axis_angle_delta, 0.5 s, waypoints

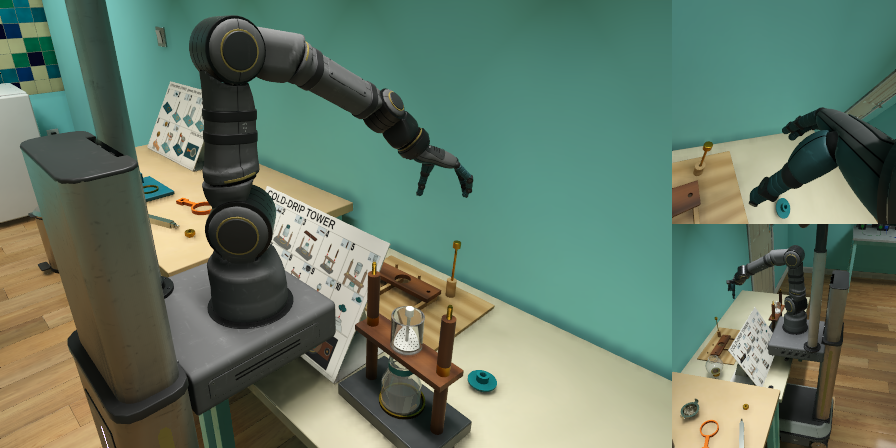R 473 -92 337, 23 7 -97, 61 -79 9, 77, tips 13 -6 105, 18 84 106, 4 84 105. Base. Camera -295 -629 708, 60 67 -44, 74 -67 -1

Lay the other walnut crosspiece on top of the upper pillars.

position: 3.8 9.0 -14.5; rotation: -0.18 0.20 0.96 33.8; gripper: 7.8; thumb: 0.0 -0.1 0.0; index: -0.1 0.0 0.0; middle: 0.0 0.0 0.0
base: 0.0 0.0 0.0
